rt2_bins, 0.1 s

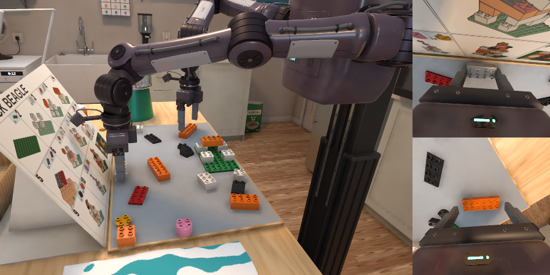R 411 -206 55, 0 0 -100, -57 -82 0, 108. L 641 31 27, 0 -1 -100, 0 -100 1, 63. Base. Camera 614 698 410, -26 -87 -41, -96 27 5

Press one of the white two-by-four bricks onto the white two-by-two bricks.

0 128 128 128 128 128 128 4 128 128 128 129 127 128 132 128 128 128
